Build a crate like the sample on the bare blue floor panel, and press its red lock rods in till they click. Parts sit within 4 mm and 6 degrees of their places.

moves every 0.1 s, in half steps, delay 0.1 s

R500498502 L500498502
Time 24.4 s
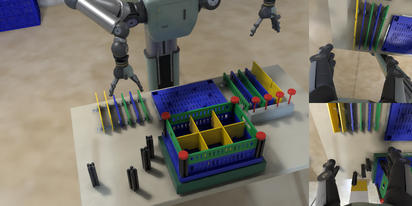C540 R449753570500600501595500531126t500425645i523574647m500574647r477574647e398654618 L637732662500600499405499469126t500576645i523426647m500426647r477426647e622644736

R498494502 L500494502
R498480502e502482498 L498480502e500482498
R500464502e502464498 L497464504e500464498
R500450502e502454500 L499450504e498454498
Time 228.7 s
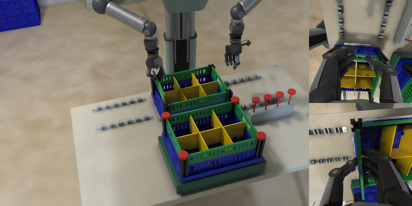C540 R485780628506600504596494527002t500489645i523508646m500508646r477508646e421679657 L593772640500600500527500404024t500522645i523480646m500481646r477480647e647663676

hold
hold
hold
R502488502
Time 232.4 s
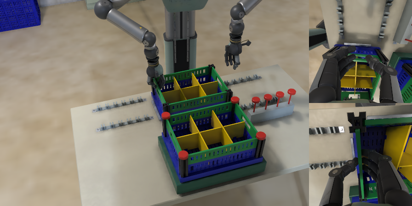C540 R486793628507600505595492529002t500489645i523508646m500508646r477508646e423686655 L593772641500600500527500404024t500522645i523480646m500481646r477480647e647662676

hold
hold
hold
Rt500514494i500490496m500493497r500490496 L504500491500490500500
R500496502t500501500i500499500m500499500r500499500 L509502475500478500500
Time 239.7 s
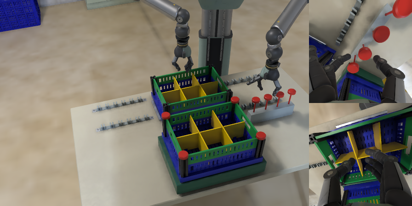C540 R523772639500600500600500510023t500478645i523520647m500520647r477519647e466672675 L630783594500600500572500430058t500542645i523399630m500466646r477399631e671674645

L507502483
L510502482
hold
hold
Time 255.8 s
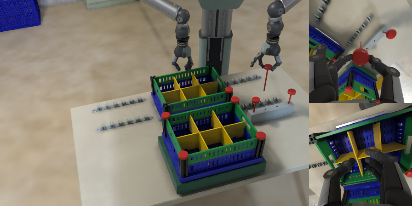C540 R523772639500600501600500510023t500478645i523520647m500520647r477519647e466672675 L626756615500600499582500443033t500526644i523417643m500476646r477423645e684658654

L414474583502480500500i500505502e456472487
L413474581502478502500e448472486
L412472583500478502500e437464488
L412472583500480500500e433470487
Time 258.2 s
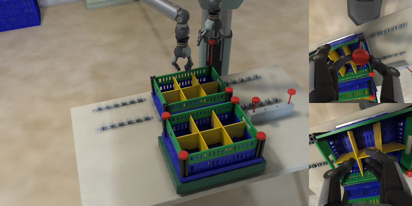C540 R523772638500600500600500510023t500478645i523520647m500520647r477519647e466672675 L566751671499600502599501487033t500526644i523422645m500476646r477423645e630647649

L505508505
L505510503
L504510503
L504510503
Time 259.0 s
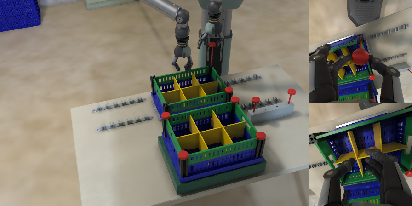C540 R523772639500600500600500510023t500478645i523520647m500520647r477519647e466672675 L566756671499600503599502487033t500526644i523422645m500476646r477423645e630651647

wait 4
L504498503
hold
hold
hold
L504522503502500500500
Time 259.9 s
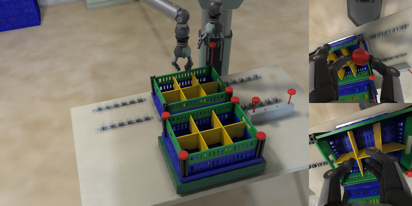C540 R523772639500600500600500510023t500478645i523520647m500520647r477519647e466672675 L566756671499600503599502487033t500526644i523422645m500476646r477423645e630651647

L504546503
L502566500e484538491
L502574500
L502578502
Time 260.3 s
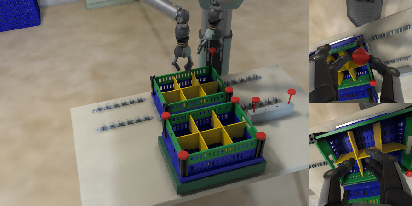C540 R523772639500600500600500510023t500478645i523520647m500520647r477519647e466672675 L567769671499600504599502487033t500526644i523422645m500476646r477423645e627659645

L501580504
L502574502
L502564502
L502548502
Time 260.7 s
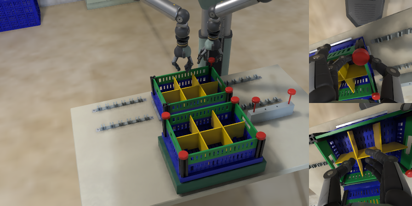C540 R523772639500600500600500510023t500478645i523520647m500520647r477519647e466672675 L567784671499600504599502488033t500526644i523422645m500476646r477423645e624669644

L502530502
L502512502500502500500
L502506502
L502506502
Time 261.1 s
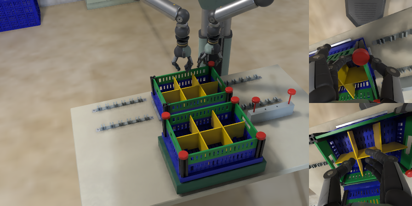C540 R523772639500600500600500510023t500478645i523520647m500520647r477519647e466672675 L566789671498600503599502487033t500526644i523422645m500476645r477423645e623674644

hold
Lt500470487m500544476
L502504502t500489497m500517495e491496502
L502502502t500501500m500500501e498496500
L502500502
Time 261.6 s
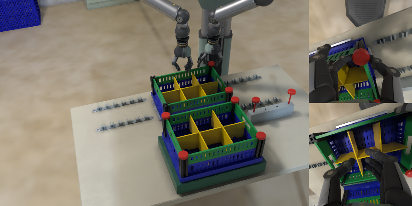C540 R523772639500600500600500510023t500478645i523520647m500520647r477519647e466672675 L566789671498600503599503487034t500528644i523422645m500476645r477423645e623674644

L504498503m500499500
L504496503500500500500t500499499m500499500
L504490503t500501500i500498499m500497500r500498499
L499472504t500506500i500491495m500492500r500491495
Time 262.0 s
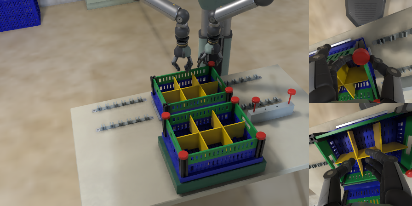C540 R522772639500600501600500510023t500478645i523520647m500520647r477519647e466672675 L567789671498600504599503487039t500530644i523422645m500474646r477423645e623674644

L489458506t500511500i500484491m500488500r500486493
L465470511496500497500t500512500i500484490m500491500r500482489
L446492516495500497500t500506501i500489493m500495501r500486491e430496523
L459514512495500497500t500501501i500491494m500499501r500490492
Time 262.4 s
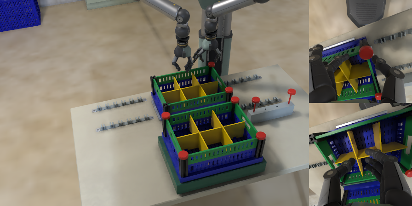C540 R523772639500600500600500510023t500478645i523520647m500520647r477519647e466672675 L561783673499600502599501487058t500539644i523407636m500463646r477407637e620670645

L483528505r500493495
L500534502i500495496r500495496
L504536503e501538496
L505536505t500497501e512544492
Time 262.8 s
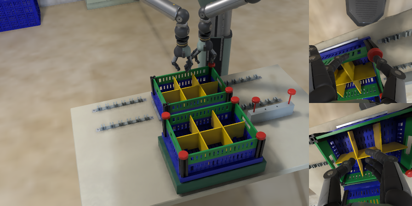C540 R523772639500600500600500510023t500478645i523520647m500520647r477519647e466671675 L557785673502600500599498487061t500541644i523399631m500463647r477398629e611671648

Lt500496502i500498498r500498498
L503520505e529528485
L503504505i500497497e536522485
L505494503t500495502e533504486
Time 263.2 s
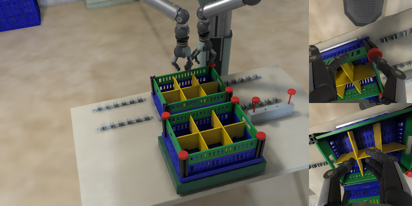C540 R522772638500600500600500510023t500478645i523520647m500520647r477519647e466672675 L557785674504600500599496487061t500541645i523400631m500463647r477399631e611675648

L505484503e529494489
L504486503t500497501
Lt500501500
Lt500502499
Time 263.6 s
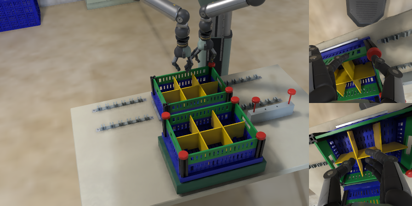C540 R523772639500600500600500510023t500478645i523520647m500520647r477519647e466671675 L557783674500600500599500487056t500537646i523400631m500463647r477399631e614674646

hold
L502500502
L502506502
L500514502
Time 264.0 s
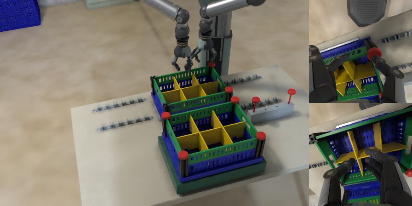C540 R523772639500600500600500510023t500478645i523520647m500520647r477519647e466671675 L557783674500600501599500487058t500539645i523400631m500463647r477399631e614674646

L500522502
L502526502
L504536503
L504542503
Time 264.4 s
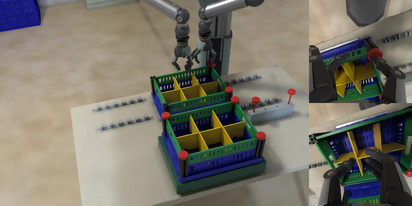C540 R523772639500600500600500510023t500478645i523520647m500520647r477519647e466671675 L557785674502600500599498487059t500539643i523400631m500463647r477399631e613675647

L504542503t500499503
L504538501
L506522501t500498504
L506506501t500497504
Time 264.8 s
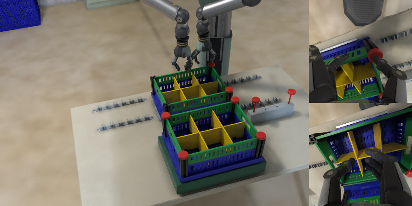C540 R522772639500600500600500510023t500478645i523520647m500520647r477519647e466672675 L556786674506600499599494487060t500540643i523400631m500463647r477399631e610676648

L506494501t500497504
L504486503
L504486503
Lt500500499
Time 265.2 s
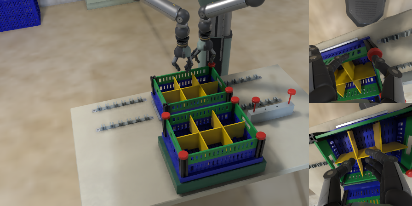C540 R523772638500600501600500510023t500478645i523520647m500520647r477519647e466671675 L557784673501600500599499487057t500538647i523400631m500463647r477399631e614675646

hold
Lt500501498
L502500502
L502508502
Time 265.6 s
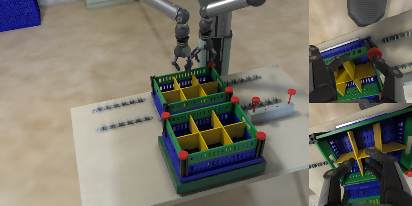C540 R523772639500600500600500510023t500478645i523520647m500520647r477519647e466671675 L557783674500600501599500487058t500538645i523400631m500463647r477399631e615675646

L502518502498500502500
L502526502e491510502
L502532502e491514502
L502542502e500530498
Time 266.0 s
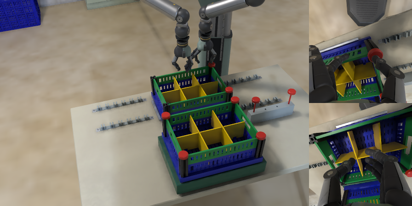C540 R523772639500600500600500510023t500478645i523520647m500520647r477519647e466671675 L557785674501600499599499487058t500538644i523400631m500463647r477399631e613675647

L504550503
L504550501t500500503
L502500498500500500500
L502500498500500502500t500500505
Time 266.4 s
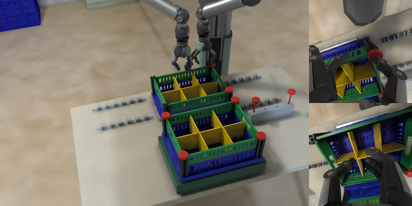C540 R523773639500600501600500510023t500478645i523520647m500520647r477519647e466672675 L557786674508600498599492487058t500539644i523400631m500463647r477399631e608676649

Lt500500502
hold
hold
L504504503
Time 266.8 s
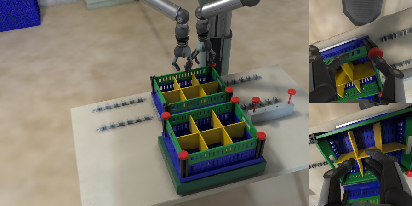C540 R523772639500600500600500510023t500478645i523520647m500520647r477519647e466672675 L556785673507600498599493487059t500539645i523400631m500463647r477399631e608676649

hold
L502500502
hold
L502498502501500504500t500500499
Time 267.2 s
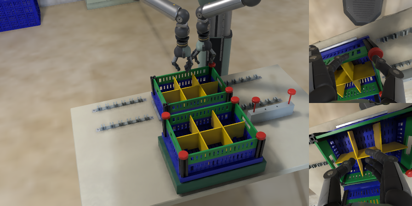C540 R523772639500600501600500510023t500478645i523520647m500520647r477519647e466672675 L556785673506600498599494487059t500539645i523400631m500463647r477399631e609675648

L504490503502500509500
L505484505504500513500
L505498503502500511500
L504520503
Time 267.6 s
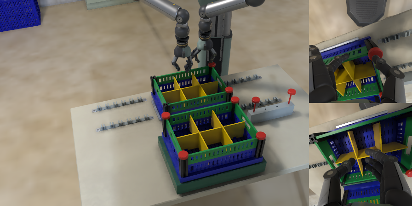C540 R523772639500600500600500510023t500478645i523520647m500520647r477519647e466672675 L557784673500600500599500487058t500539645i523400631m500463647r477399631e614675647

L502530502
L501536504502502502500t500500501
L502546502t500500502
L502554502
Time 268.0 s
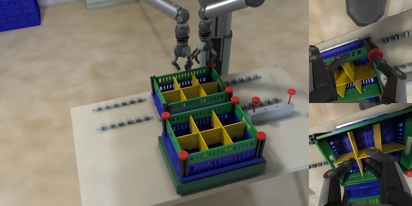C540 R523772639500600500600500510023t500478645i523520647m500520647r477519647e466671675 L557786674503600499599497487059t500540642i523400631m500463647r477399631e612677647

L503500496500500500500t500499504
L503500496502500502500t500499505
hold
Lt500499501
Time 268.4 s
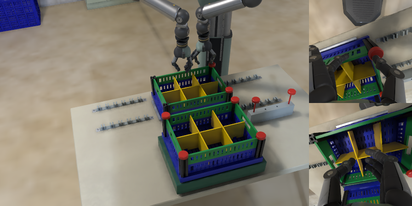C540 R522772638500600501600500510023t500478645i523520647m500520647r477519647e466672675 L556785673506600500599494487059t500540645i523400631m500463647r477399631e610677648

Lt500499500
L503504505
hold
L502500502
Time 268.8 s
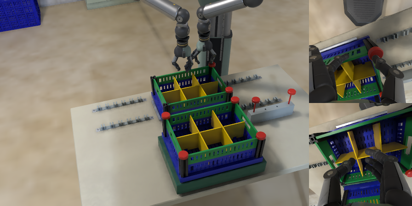C540 R523772639500600500600500510023t500478645i523520647m500520647r477519647e466672675 L557785673505600499599495487058t500539645i523400631m500463647r477399630e611676647

hold
L504498503
L511492504499500504500
L522484502499500504500
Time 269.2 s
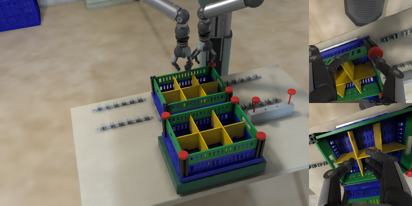C540 R523772639500600500600500510023t500478645i523520647m500520647r477519647e466672675 L557785673503600499599497487058t500539645i523400631m500463647r477399630e613676647

L535486501501500506500
L542494502501500506500
L542498502501500504500
L532500502501500504500
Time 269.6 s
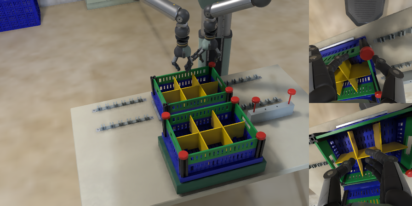C540 R523772639500600500600500510023t500478645i523520647m500520647r477519647e466672675 L564783673500600500599500487058t500539645i523400631m500463647r477399630e620675644

L518500502
hold
hold
hold
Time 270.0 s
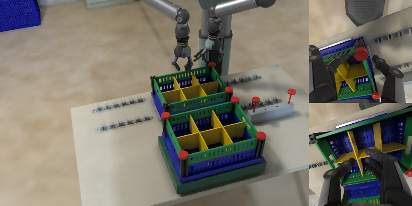C540 R522772639500600500600500510023t500478645i523520647m500520647r477519647e466672675 L567783673498600500599502487058t500539645i523400631m500463647r477399630e625675643

hold
L502512498498500498500t500496500i500498498m500504500r500499499e489502502
L502524498499500496500t500493500m500507500e483508503
L502528500t500490500m500510500
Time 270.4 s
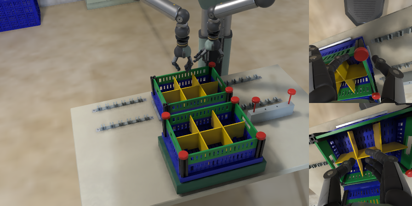C540 R523772639500600500600500510023t500478645i523520647m500520647r477519647e466671675 L567785672500600500599500487055t500538645i523400631m500465647r477399631e624675643

L502526502t500488500m500511500r500498498
L502514502t500489497i500498498m500515496r500499499
L504504503t500499499i500497497m500501499r500498498
Lt500488497i500498498m500517495r500499499
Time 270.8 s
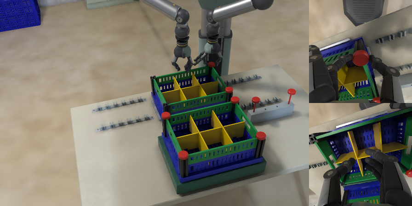C540 R523772639500600500600500510023t500478645i523520647m500520647r477519647e466671675 L567789672500600500599500487037t500529645i523401632m500474646r477400632e622678644

Lt500473490i500501500m500538483r500501501
Lt500460480i500503502m500553465r500504503
Lt500460479i500505504m500553464r500506505
Li500504503r500507505
